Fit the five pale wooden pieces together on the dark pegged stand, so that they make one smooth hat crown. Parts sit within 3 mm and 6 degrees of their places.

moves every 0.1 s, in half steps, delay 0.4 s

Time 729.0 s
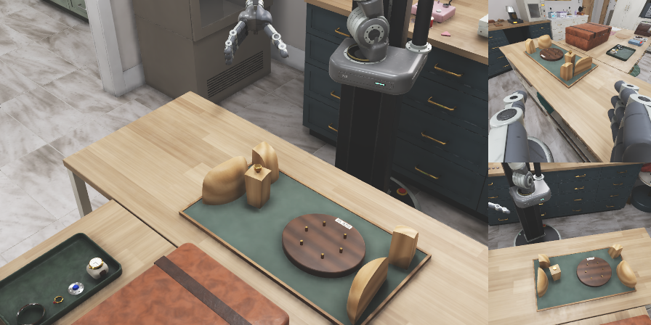C539 R499736685499546411400502502152t500408676i530590678m500590678r470590678e569639719

hold
B501500503
B504500512
B508500523
B512500535
R500500496 B515501545
B518501554
B520501561
B523501567
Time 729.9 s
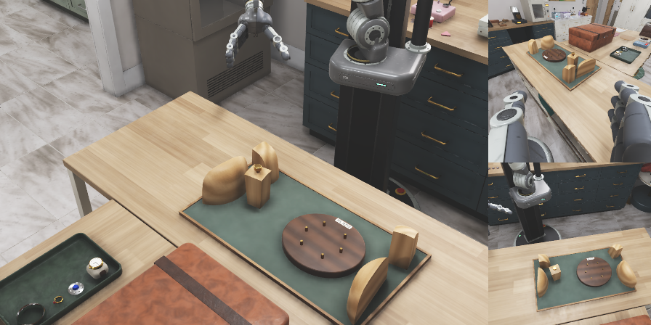C539 R501736678503546411400502497152t500408676i530590678m500590678r470590678e569639717

B525502572
R501500498 B525502575
B525502575
B526502574
B525502573
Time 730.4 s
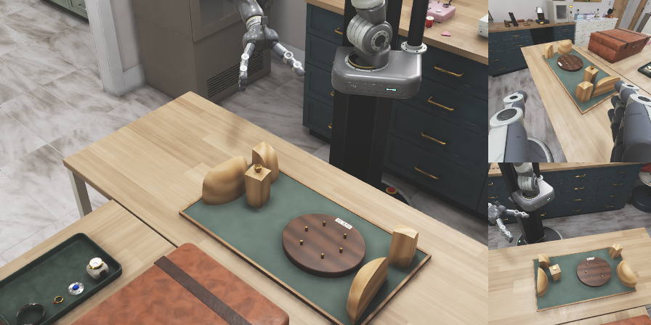C539 R512736645524546414403502474152t500408676i530590678m500590678r470590678e569639700

B523502569
B521502562
B519501554
B516501546
R499500502 B513501538
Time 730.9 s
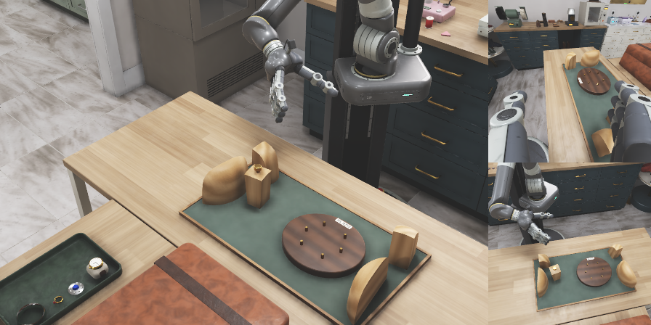C539 R536736609548546425415502447152t500408676i530590678m500590678r470590678e575639678

B509501528
B505501516
R496500503
hold
hold
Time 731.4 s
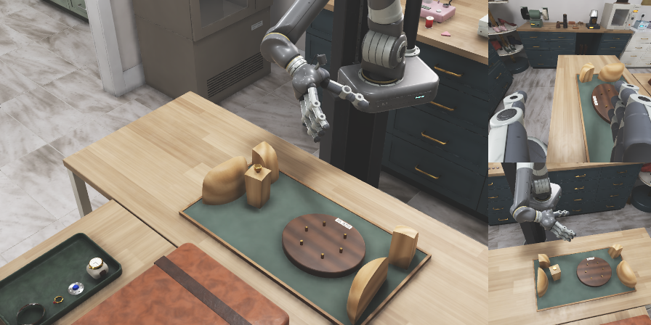C539 R557736591561546435426502433152t500408676i530590678m500590678r470590678e583639665

hold
R474500497503498504500t500501500i500499500m500499500r500499500 B500500500
R442500493507498508500t500510500i500490500m500490500r500490500
R420502488510496515500t500512500i500488500m500488500r500488500
R409504487513494518500t500511499i500489499m500489499r500489499
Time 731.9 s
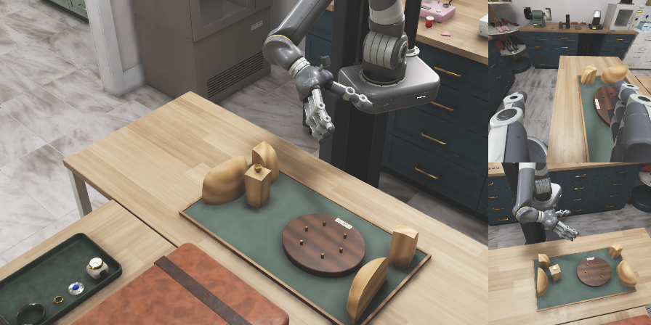C539 R558736589562546436427502431152t500408676i530590678m500590678r470590678e584639663

R406506485516494520500t500508499i500490499m500490499r500490499
R404510484517492523500t500507500i500489500m500489500r500489500
R404512484518490526500t500506500i500488500m500488500r500488500
R405516482520490527500t500507500i500488500m500488500r500488500
R406520480520490527500t500507499i500488500m500488500r500488500
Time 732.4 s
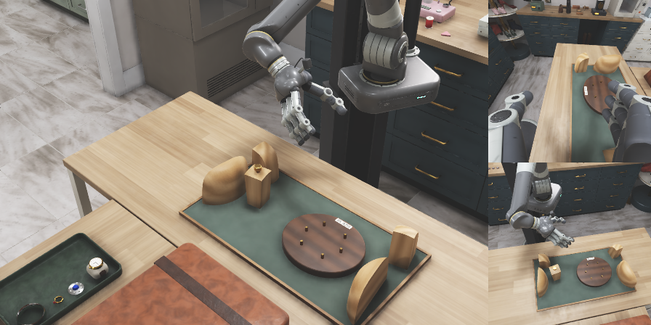C539 R540737587558558443430500428134t500420676i530577678m500577678r470577678e578642656

R408526481521490525500t500508499i500488500m500488500r500488500
R410532480520492522500t500509499i500495500m500495500r500495500
R416536479516492520500t500510500i500495500m500495500r500495500
R430538482512492516500t500510500
R447538484509494512500t500499500i500499500m500499500r500499500
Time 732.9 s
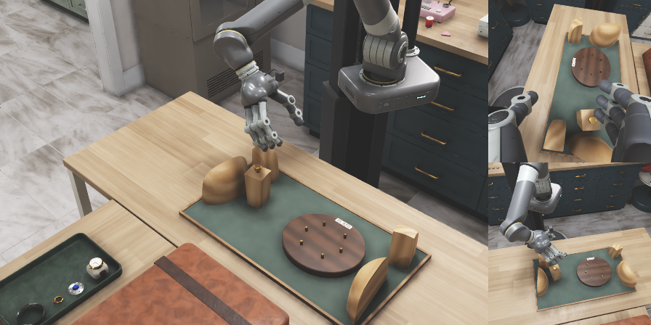C539 R513741582547579461438498421106t500430676i530559678m500559678r470559678e567650644

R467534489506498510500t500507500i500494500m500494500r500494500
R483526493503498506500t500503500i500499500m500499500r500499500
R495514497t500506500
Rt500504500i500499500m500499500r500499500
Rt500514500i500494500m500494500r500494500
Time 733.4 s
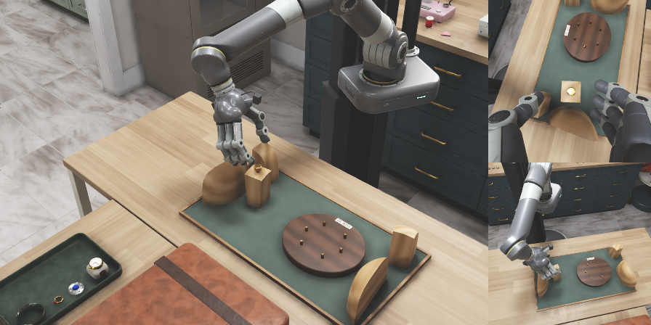C539 R493752578537590476444501417091t500439676i530553678m500553678r470553678e556663632

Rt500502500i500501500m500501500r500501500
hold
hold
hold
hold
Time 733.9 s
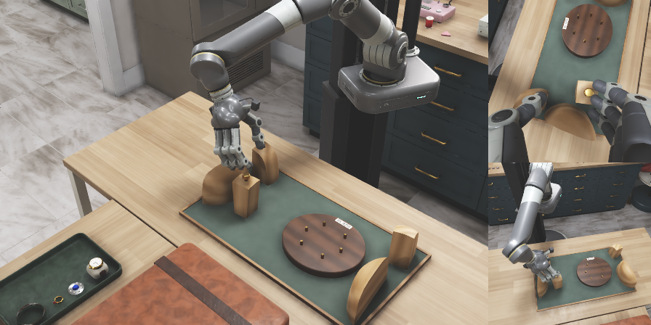C539 R492754577536590477445500416076t500449676i530548678m500548678r470548678e554665630

R489512483500504500500t500505500i500495500m500495500r500495500
R477524467500506500500
R470536459500506500500i500495500m500495500r500495500
R473540458499508502500t500501500i500499500m500499500r500499500
R485546469499508502500t500508499i500496500m500496500r500496500
R498550478t500503500i500497500m500497500r500497500
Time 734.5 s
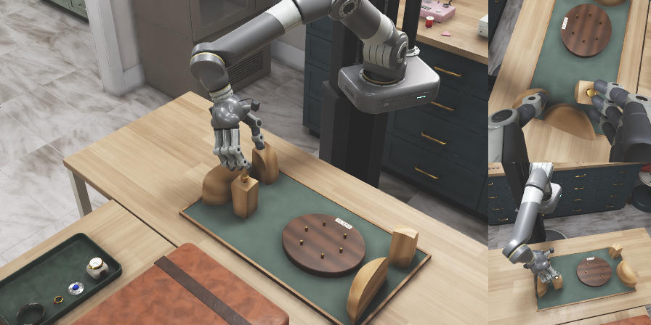C539 R491755576535590476444500417081t500447676i530551678m500551678r470551678e554667630

R505552487t500509499i500495499m500495499r500495499e500520479
R509550491t500499500i500499500m500499500r500499500
R507532495
hold
hold
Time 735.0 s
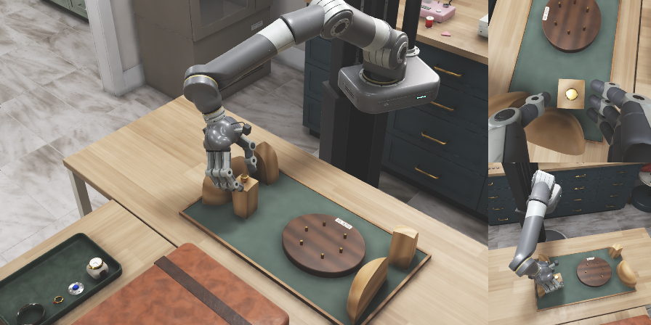C539 R486767566534591475440500420068t500454675i530545678m500545678r470545678e548677624

hold
R504512497t500504500i500496500m500496500r500496500
R505522496i500495500m500495500r500495500
R504516497t500505500i500495500m500495500r500495500
Rt500505500i500495500m500495500r500495500
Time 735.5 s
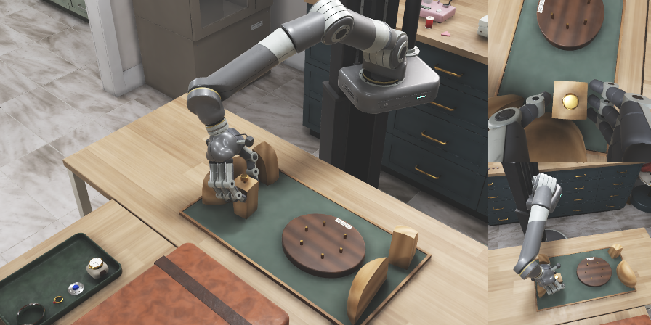C539 R487774565534591474439500420067t500454675i530544678m500544678r470544678e549679621

Rt500505500i500495500m500495500r500495500
Rt500504500i500495500m500495500r500495500
Rt500504500i500495500m500495500r500495500
Rt500504500i500495500m500495500r500495500
Rt500500501i500499500m500499500r500499500
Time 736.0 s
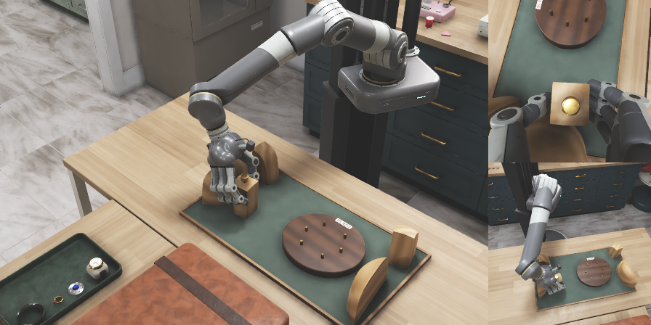C539 R488777564534591474439500420058t500458676i530539678m500539678r470539678e549680620

Rt500511498i500495499m500495499r500495499
Rt500523493i500489497m500489497r500489497
Rt500532489i500484496m500484496r500484496
R501498498500502500500m500484496
R503486499500508500500t500530490i500483496m500482496r500483496
R505474498500514500500
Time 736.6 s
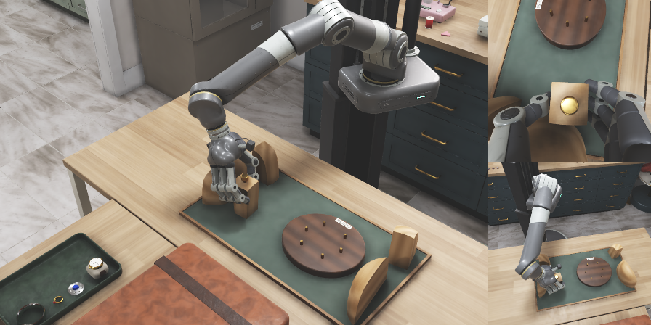C539 R488777564534591474439500420049t500462676i530534678m500534678r470534678e549680620

R514468496500522500500
R518470492498530499500
R524474490500532500500
R526480489500530500500
R527490488500526500500
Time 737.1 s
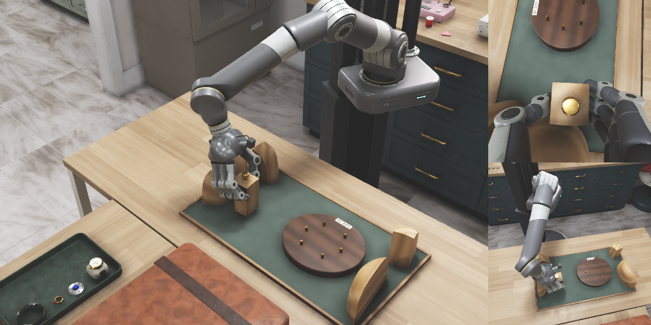C539 R488774564531591472433500426047t500464675i530534678m500534678r470534678e551677621

R523498487500522500500
R516506491500516500500
R508510498500510500500
R504508500
R500502500500502500500
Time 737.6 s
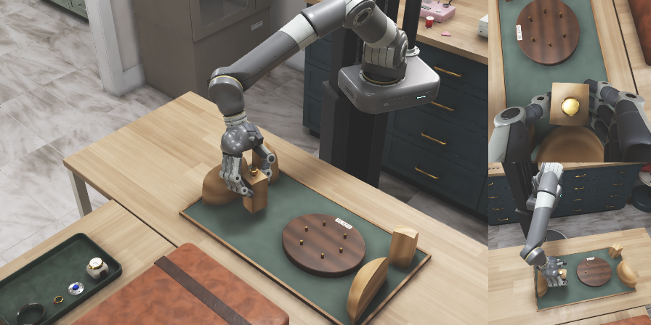C539 R495769561522590464415500447047t500464675i530534678m500534678r470533678e562668622

R500500500
hold
hold
R502504501
R502508501
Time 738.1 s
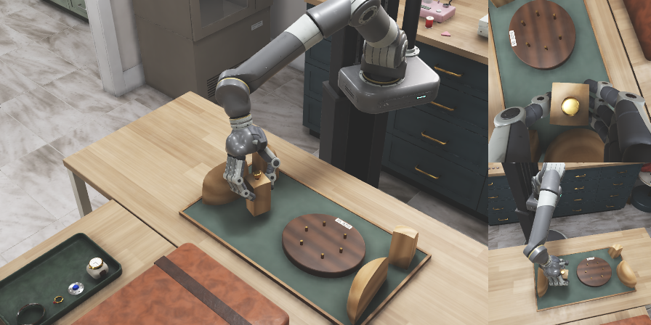C539 R496771560520590462412500453047t500464675i530534678m500534678r470533678e565666621

R500508500
R500508500501500503500
R502508501
R503508499
R501508498
R500508500
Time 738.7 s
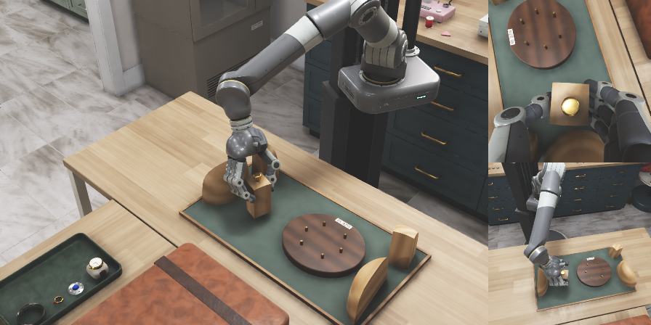C539 R497773560520590462412500453047t500464675i530534678m500534678r470534678e565667621

R502508501
R502508501
R500508500
R499508502
R499506502
